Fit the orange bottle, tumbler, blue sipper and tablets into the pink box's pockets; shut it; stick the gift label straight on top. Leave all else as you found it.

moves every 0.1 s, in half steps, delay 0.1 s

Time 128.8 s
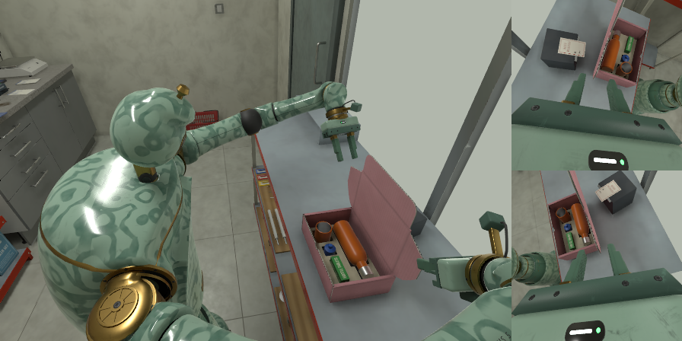C536 R583623342496574567600500507037e519597278 L567623436518574435403500474037e489606473

R497540529500486500500 L512530463500514500500
R495532525500490500497 L506524469502508501497
R495522520 L501520478
R498512511500500500497 L500512488500500500497
R498502503
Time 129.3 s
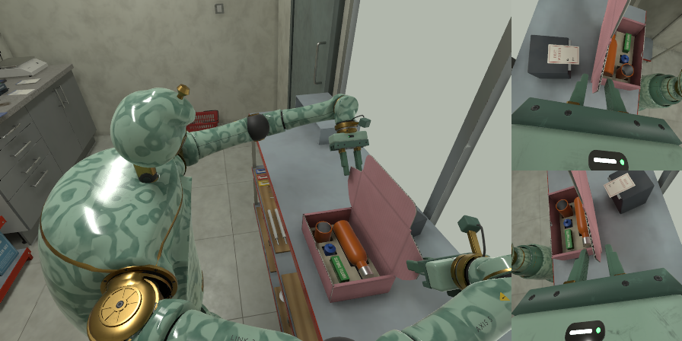C536 R582634349488574566598500518031e522601285 L570630427510575434401500484031e494607466

R498498499500500500497 L498496499501500498497
hold
R500498500499500497497 L499498502500500500497
hold
R498498499500500500497 L498498499500500500497
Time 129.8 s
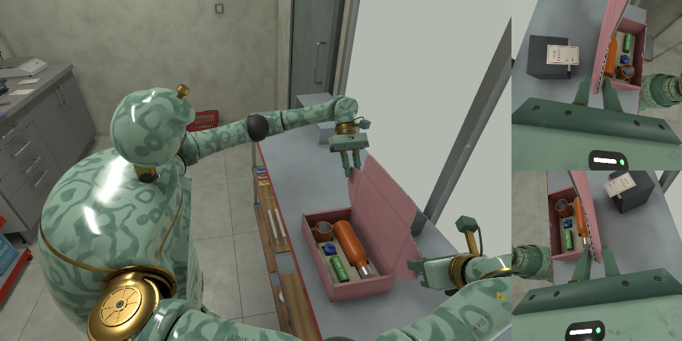C536 R582634349488575566598500518022e522601285 L570631427511575434401500484022e494608466

hold
R497498501500500500497 L498500499500500500497
hold
R500498500500500500497 L500498500500500500497
hold
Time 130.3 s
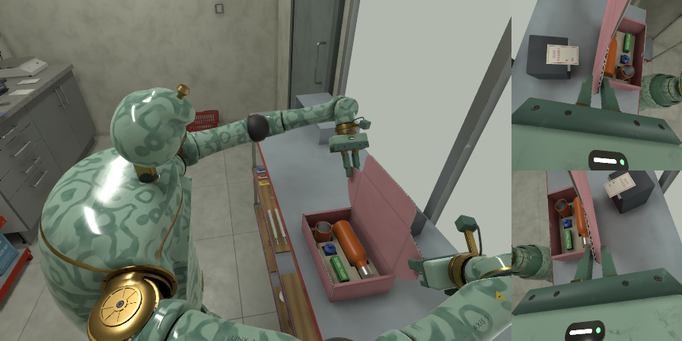C536 R582634349489575566598500517016e522601285 L570631427511575434401500484016e494608466

R498498499500500500497 L497498501500500500497
hold
R498498499500500500497 L498498499500500500497
hold
R499498502500500500497 L500500500500500500497
